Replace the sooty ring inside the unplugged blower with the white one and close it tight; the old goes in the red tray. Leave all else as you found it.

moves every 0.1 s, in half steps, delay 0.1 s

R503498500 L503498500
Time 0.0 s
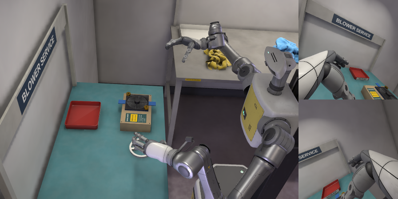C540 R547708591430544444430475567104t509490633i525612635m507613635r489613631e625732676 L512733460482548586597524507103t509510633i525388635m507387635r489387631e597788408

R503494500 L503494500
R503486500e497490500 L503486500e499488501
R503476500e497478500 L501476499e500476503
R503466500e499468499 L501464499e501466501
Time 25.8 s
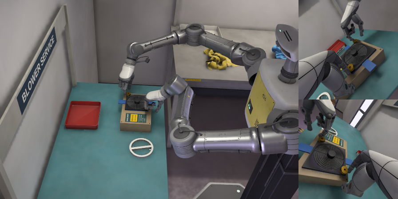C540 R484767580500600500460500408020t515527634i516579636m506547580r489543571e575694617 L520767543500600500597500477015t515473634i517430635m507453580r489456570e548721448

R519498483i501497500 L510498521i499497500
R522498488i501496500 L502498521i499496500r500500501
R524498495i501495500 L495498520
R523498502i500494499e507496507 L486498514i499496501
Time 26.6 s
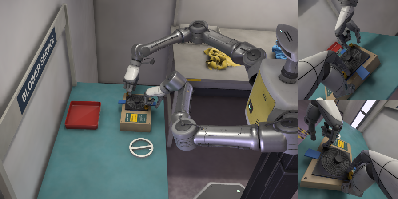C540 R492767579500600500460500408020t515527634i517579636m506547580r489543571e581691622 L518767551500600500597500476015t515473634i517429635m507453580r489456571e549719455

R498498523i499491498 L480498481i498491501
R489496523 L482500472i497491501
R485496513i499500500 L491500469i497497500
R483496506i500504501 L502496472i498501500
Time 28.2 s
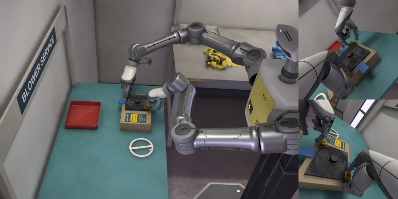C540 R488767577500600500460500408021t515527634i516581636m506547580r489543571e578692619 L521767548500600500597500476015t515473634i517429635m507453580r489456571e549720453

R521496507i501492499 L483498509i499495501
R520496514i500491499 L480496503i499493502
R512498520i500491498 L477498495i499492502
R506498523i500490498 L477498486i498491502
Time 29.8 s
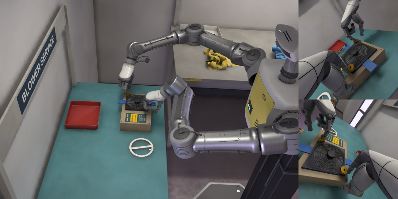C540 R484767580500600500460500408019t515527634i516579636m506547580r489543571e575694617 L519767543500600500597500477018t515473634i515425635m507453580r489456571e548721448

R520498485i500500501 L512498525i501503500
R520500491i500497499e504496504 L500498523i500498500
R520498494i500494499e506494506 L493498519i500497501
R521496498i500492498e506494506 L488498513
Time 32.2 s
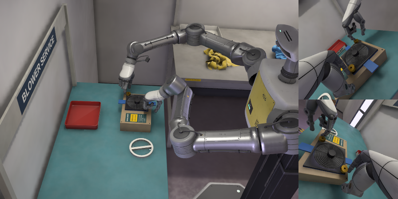C540 R484767582500600500460500408020t515527634i515580636m506547580r489543571e576694617 L517767542500600500597500477016t515473634i517428635m507453580r489456571e547720446

R504498484i501497499 L516498504i500501500
R507498479i501497499 L521498509i500499500
R511498477 L522498515
R517498480i501496500 L516498521i500497500
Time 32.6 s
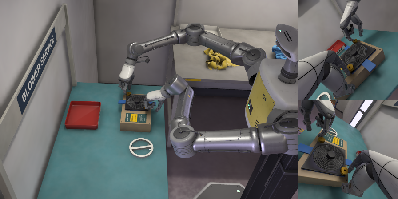C540 R484767579500600500460500409019t515527634i516578635m506547580r489543571e576694617 L520767543500600500597500477015t515473634i516430635m507453580r489456571e548721448

R522498485 L508498524
R524498492i501495500e506492506 L499498521i500496501
R524498498i501493499 L490498519
R521496504i501492499 L485498513i499495501
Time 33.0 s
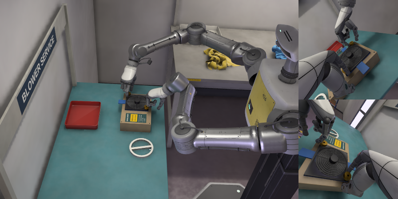C540 R488767577500600500460500408020t515527634i516580636m506547580r489543571e578692620 L521767549500600500597500476015t515473634i517429635m507453580r489456571e549720453

R520498511i501491498 L479498508
R519498518i501490498 L476498499i499492501
R512498522 L476498491i498491501
R502498524i500491498 L478498482i498491501
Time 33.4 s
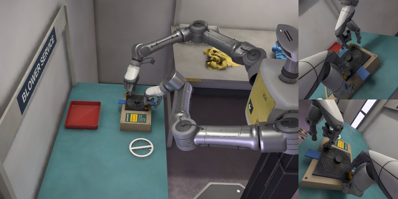C540 R492767579500600500460500408018t515527634i517575635m506547580r489543571e581691622 L517767551500600500597500476015t515473634i518429635m507453580r489456571e549719455

R493498524i499494499 L483498475i497491501
R489498517i499500500 L488500472
R486496509i499504501 L498498473i498501500e494498483
R483494503i499506501 L507496476i499502500e494496483
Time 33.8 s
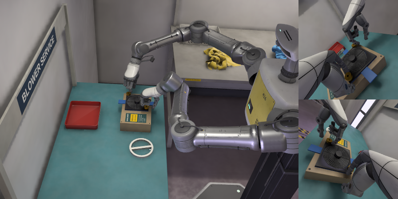C540 R490767584500600500460500408014t515527634i517568634m506547580r489543571e580692621 L513767547500600500597500476020t515473634i515419636m507453580r489456571e548719450

R479496499i499508502 L511496480i501505499
R480498492i499508502 L514498483i501506499
R483500483i498508501 L521500487i502507499
R490500476i498509501 L525498494i501507499
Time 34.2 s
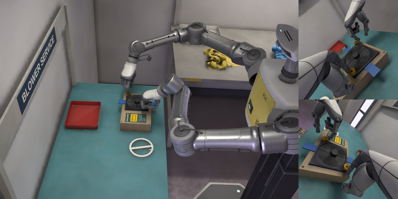C540 R485767584500600500460500408015t515527634i517570635m506547580r489543571e576693618 L515767543500600500597500476020t515473634i515421636m507453580r489456571e547720446

R498500473i498510501 L527496501i502508499
R507498473i499509501 L527496509i502508499
R512496476 L524498518i502507499
R517496483i500501500 L519498524i501504500
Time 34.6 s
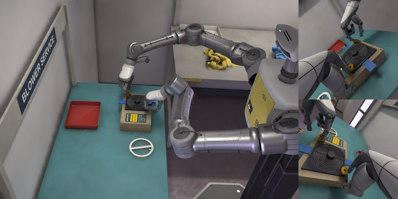C540 R484767579500600500460500408020t515527634i515580636m506547580r489543571e575693617 L520767543500600500597500477016t515473634i516428635m507453580r489456571e548721448

R520498488i501496500 L508498524i500500501
R520500491i501494499 L496498521i499497501
R521498495i501492499 L489498517i499496500
R523498502i501492499e507490507 L486496512i499496500
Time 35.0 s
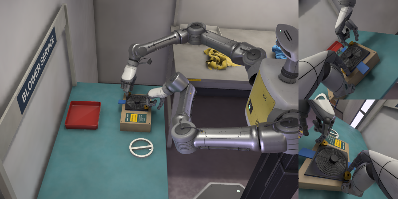C540 R488767577500600500460500408020t515527634i516580636m506547580r489543571e578692620 L521767549500600500597500476015t515473634i517430635m507453580r489456571e549720453

R521498509i501491499e507494507 L480496506i499494501e499490510
R517496517i501490499 L477498500i499492501e497488506
R512498522i500490499 L477498492i498490501
R503498525i500490498 L478498482i498490501
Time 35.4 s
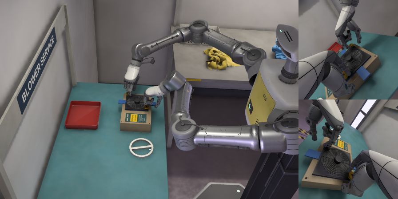C540 R492767579500600500460500408019t515527634i517577636m506547580r489543571e581691622 L517767551500600500597500476015t515473634i518430634m507453580r489456571e549718454

R493498524i499493498 L480498475i497489502
R486498517i499498499 L485498469
R485496507i499504501 L497498472i498499500
R483494503i499505501 L507496476i499502500
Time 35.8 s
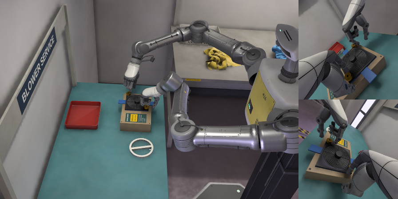C540 R490767584500600500460500408014t515527634i517568634m506547580r489543571e580692621 L513767547500600500597500476020t515473634i515419636m507453580r489456571e548719450

R480496498i499508502 L514498480i501505499
R480500492i499508502 L515500484i501506499
R483500483i499509502 L518500487i501507499
R490500476i499509501 L520498488i501508499
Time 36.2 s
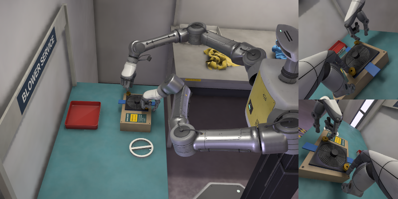C540 R485767584500600500460500408015t515527634i517570635m506547580r489543571e576693618 L515767543500600500597500476020t515473634i515420636m507453580r489456571e547720447

R497498472i499510501 L515496490i502509499
R505498472i499509501 L508496491i502508499
R514498474
R517498480 Li500499500
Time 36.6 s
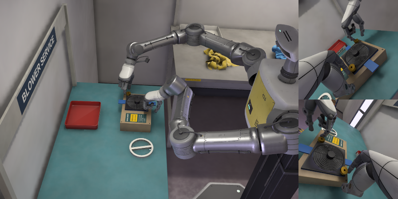C540 R484767579500600500460500408020t515527634i516580636m506547580r489543571e576693618 L517767541500600500597500476016t515473634i517428635m507453580r489456571e547721445

R520496485i500499500 Li499497501
R521498492i500496499e506494506
R521498498i500494499e506492506
R521496501i501493499
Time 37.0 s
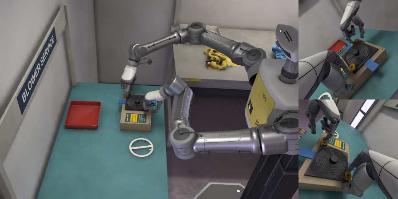C540 R488767577500600500460500408021t515527634i516581636m506547580r489543571e578691620 L517767541500600500597500476017t515473634i516426636m507453580r489456571e547721445

R521496509i501492499
R517498517i501491499
R512498522i500490499
R505498527i500489498
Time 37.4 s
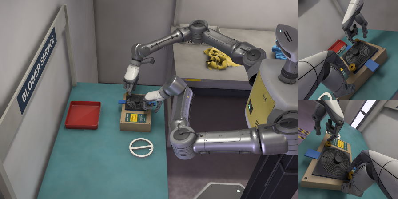C540 R492767579500600500460500408020t515527634i517580636m506547580r489543571e581691622 L517766541500600500597500476017t515473634i516426636m507453580r489456571e547721445

R495498526i500490498
R483498523i499492498
R480498515i499498500
R482498505i499504501
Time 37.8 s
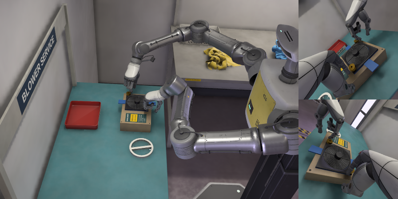C540 R490767584500600500460500408015t515527634i517569634m506547580r489543571e580692621 L517767542500600500597500476017t515473634i516426636m507453580r489456571e547721445

R482496496i499505501
R481496490i499507501
R484496482i499507501
R488498480i499508501
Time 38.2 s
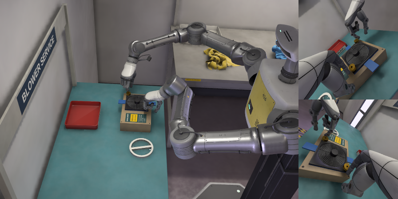C540 R486767584500600500460500408014t515527634i517569634m506547580r489543571e576693618 L517766541500600500597500476017t515473634i516426636m507453580r489456571e547721445

Ri499509502
Ri499509502
Ri499508501
hold
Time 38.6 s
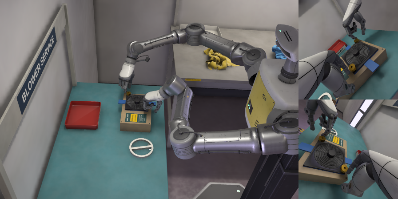C540 R484767583500600500460500408017t515527634i516575636m506547580r489543571e575694617 L517767541500600500597500476017t515473634i516426636m507453580r489456571e547721445

hold
R505496486500502500500i500502500 L511498505500504500500
R508496477500506500500i500501500 L520498511500506500500
R509496476500508500500i501499500 L522498515500508500500
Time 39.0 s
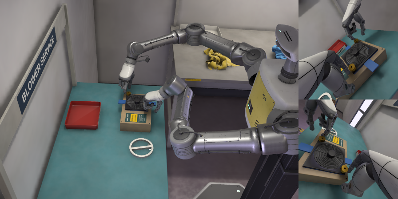C540 R484767581500600500458500409020t515527634i515579636m506547580r489543571e576693618 L518767542500600500597500475017t515473634i516426636m507453580r489456571e547721446

R515496478500508500500i501498500 L520498519501508501500
R518498487500508500500i500497500 L513498521501508501500i501498500e500490517
R520500491500506500500i500496500 L503498523500508500500
R523500494500506500500i500494499 L495498520500508500500i500497500
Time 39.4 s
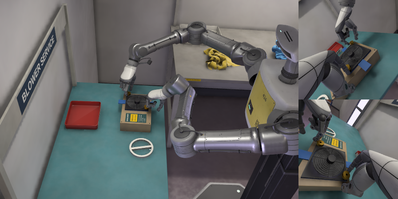C540 R487766577500600500453500412020t515527634i516580636m506547580r489543571e579691620 L521766546499600500595501469016t515473634i517427635m507453580r489456571e548719449

R524498498500508500500i501493499e514486511 L489498514500508500500i499496500
R524496504500508500500i501491499 L485498507500508500500
R521496509500508500500i501491499 L482498502500508500500i499494501
R516498515500508500500i500491499 L479498496501508501500i499492501
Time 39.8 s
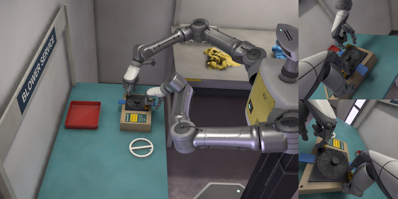C540 R492766577500600500448500414019t515527634i517577636m506547580r489543571e583688623 L519767550500600499593500463015t515473634i517430634m507453580r489456571e548718450

R508498521501508501500 L476498491501506501500i498492501
R502500518500508500500i499499499 L478498485500506500500i498492501
R499498516500508500500i499502500 L483498478500506500500
R492496511500506500500i499504500 L490498473500506500500i498498501
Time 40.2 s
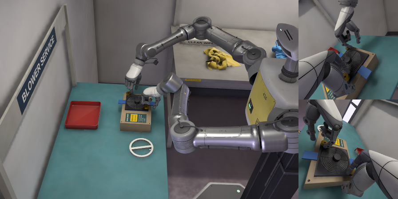C540 R493767582500600500443500418015t515527634i517570634m506547580r489543571e585687625 L514767549500600499591500458020t515473634i516420636m507453580r489456571e546717447

R486496509500506500500i499505501 L497496475500506500500i499501500
R483496503501508501500i499506501 L501498476500508500500i499504500
R482498496501508501500i499507501 L507498479500508500500i500505500
R483498489500508500500i499507501 L512498479500508500500i500507500
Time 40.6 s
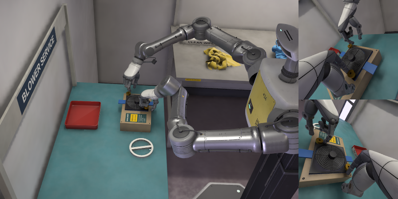C540 R489766584500600500439500421015t515527634i517571635m506547580r489543571e584688624 L513767544500600499588500453020t515473634i515419636m507453580r489456571e545717441

R487498482500508500500i499508501 L517498483500508500500i501507499
R492498476500506500500i499507501 L521498487500506500500i501509499
R497498475501506501500 L525498494501508499500i502510498
R490498479501508501500 L526498502500508500500
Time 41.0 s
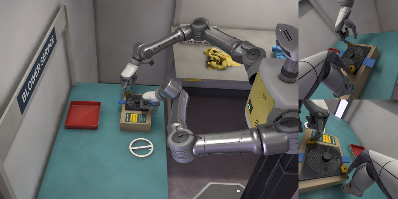C540 R486767581500600500434500425019t515527634i515579636m506547580r489543571e581688622 L516767540500600500586500449018t515473634i515424636m507453580r489456571e545718437

R483498481500508500500i500498500 L524498509500508500500
R497498477500508500500i501496500 L516498515500508500500i500499500
R515498476500508500500e500488500 L509498517500508500500i500497501e500500511
R518496481501506501500 L505496518500508500500e498490517
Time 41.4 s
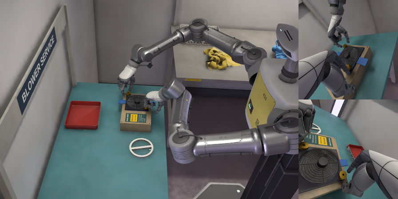C540 R484767577500600500430500429019t515527634i516577636m506547580r489543571e580687621 L520767543500600500582500443015t515473634i517429635m507453580r489456571e545718439

R510496490501506501500i500498499 L499496518500508500500i499496501e498488517
R501496496500508500500 L490498516500506500500e500492514
R501500499499508499500 L486500512500506500500i499497500e500494511
R501498499500508500500 L490498516501508501500i499497500
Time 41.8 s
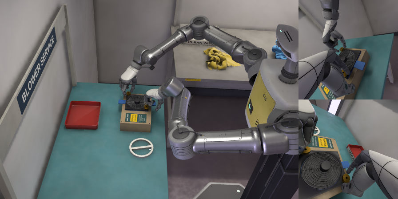C540 R486766575500600500426500433018t515527634i517575635m506547580r489543571e581686622 L519767547500600499579500439017t515473634i517426635m507453580r489456571e545716442

R503498497500508500500 L495498520501508501500
R503496497500508500500 L488496513501506499500i500499500
R504498498501508501500 L475496501500506500500i500501500
R503498497501506501500 L471498486501508501500
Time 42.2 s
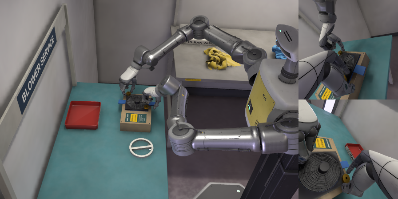C540 R485766575500600500422500437017t515527634i517575635m506547580r489543571e581685622 L516766551500600500575499434018t515473634i516424635m507453580r489456571e545714445

R503498497500506500500 L477498478501508501500
L487498482i500501500
hold
L501498499500500500500
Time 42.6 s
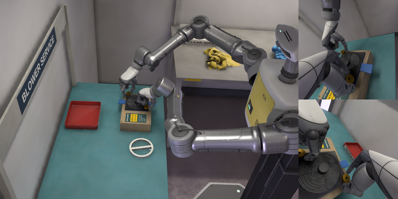C540 R485767575500600500420500440017t515527634i517575635m506547580r489543571e582685622 L511767548500600500573500431017t515473634i516425635m507453580r489456571e544714442

hold
hold
hold
R503496494
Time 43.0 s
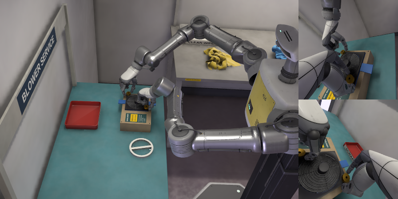C540 R486767575500600500420500440017t515527634i517575635m506547580r489543571e582685622 L511767548500600500573500431017t515473634i516425636m507453580r489456571e544714442

R504494493
hold
hold
hold
